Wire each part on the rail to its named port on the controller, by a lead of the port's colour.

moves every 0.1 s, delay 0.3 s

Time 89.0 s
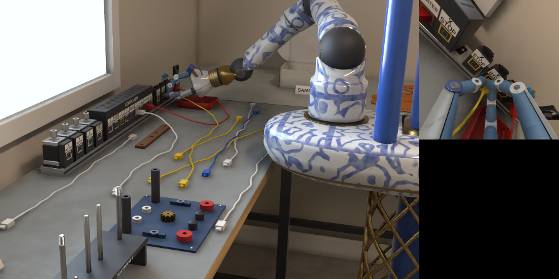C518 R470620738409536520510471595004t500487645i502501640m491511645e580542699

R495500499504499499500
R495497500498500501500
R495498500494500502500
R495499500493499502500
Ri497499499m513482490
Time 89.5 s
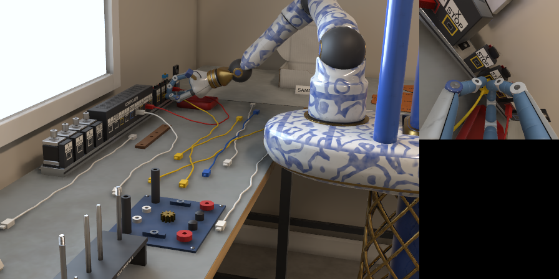C518 R470620738410536525509460591004t500487645i502501640m490511645e579540699

hold
hold
R495503500495500501500
R495505501492500502500
R494502501496500501500
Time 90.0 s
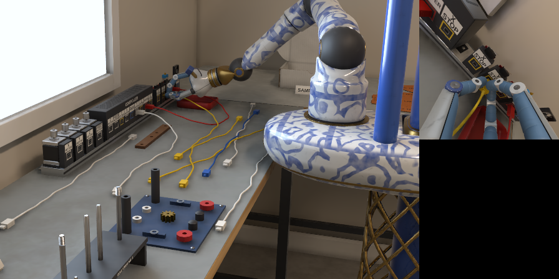C518 R470619738409536522509465593004t500487645i501501640m490511645e581541699

R493498500502500500500e500504501
R493499499507499499500
R493502498509499498500
R493503498510500497500
R493503498510500497500
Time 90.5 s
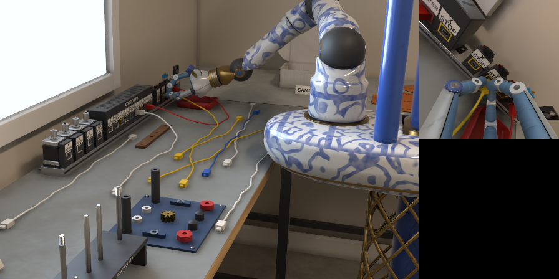C518 R470620738409536521510469595004t500487645i502501640m490511645e582543700

R493500499505500498500
R494497500498499500500
R494498500494499502500
R494500500493500502500
R495501500
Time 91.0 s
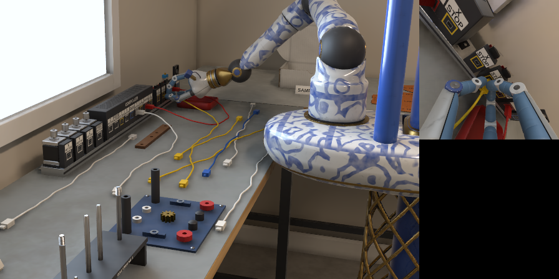C518 R470620738411537526508457590004t500487645i501502640m490511645e579540699

R495501500498499501500
hold
hold
hold
R494503500496500501500
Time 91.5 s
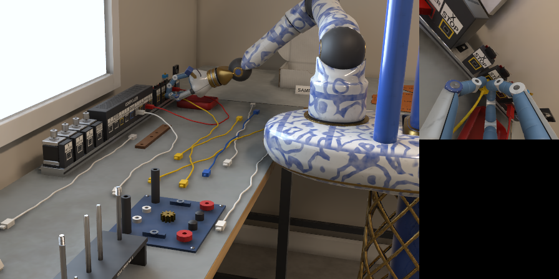C518 R470620738410536523509464593004t500487645i501501640m490511645e582543700

R494505501492500502500
R494502501
R493498500501499500500
R493499499507500498500
R493501498510500498500
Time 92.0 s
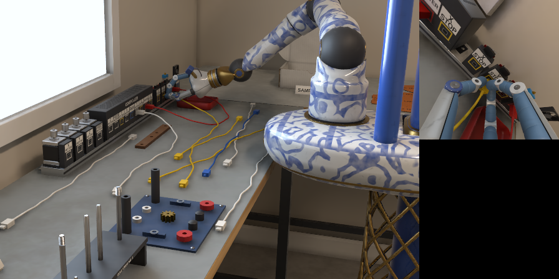C518 R470620739409536521510470595005t500486645i502502641m491510645e583545700

R493504498510500497500
R493505498509499497500
R493501499t499513494e494500500
R493497499499499500500e502504501
R493497500494500502500
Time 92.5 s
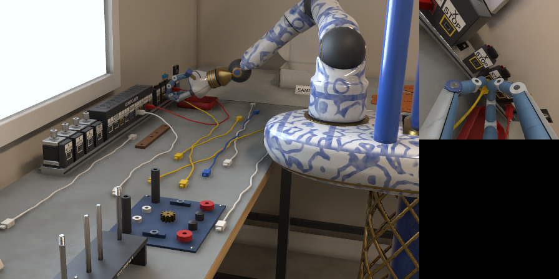C518 R470620738410536526508457590004t500487645i502502641m490511645e580542699

R494499501493500502500
R494501500
R494501500498499501500
hold
hold
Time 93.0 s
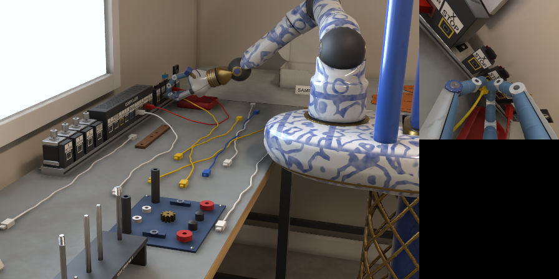C518 R470619738410537524509462592004t500486645i501501640m490510645e583544700

hold
R494504500499500501500t499514493i498499499m514484489
R494505500498500501500
R493502500
R493498500
R493501500
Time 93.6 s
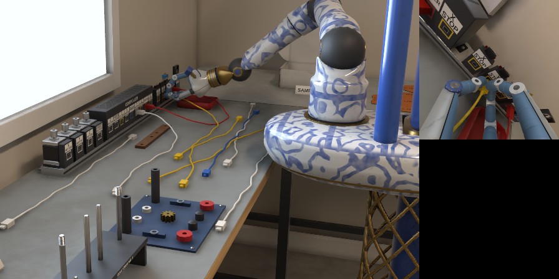C518 R470620738410536523509464593004t500486645i501501640m490510645e584545700

R493504500
R493502500
R493498500
hold
R494500500
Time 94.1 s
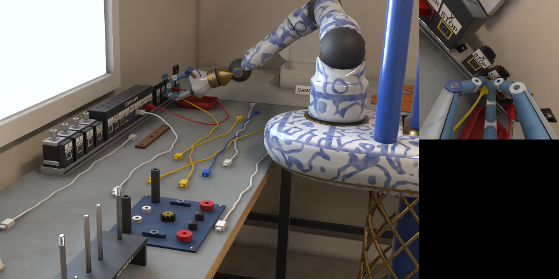C518 R469620739409536523510465593004t500486645i502501641m490510644e584546700

R494501500
hold
hold
R494504500499499500500
R493505500
R493502500499500500500
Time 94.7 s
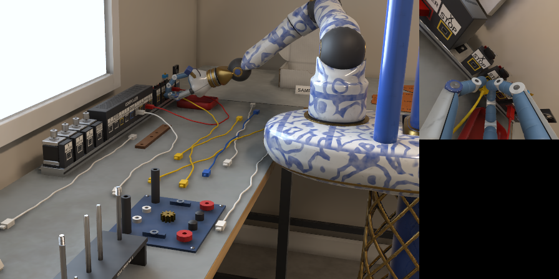C518 R469619739409536523509465593004t500486645i502501641m490510644e584545700

R493498500
R493501500t500513493i494496495m514487491
R493504500
R493502500
R493498500
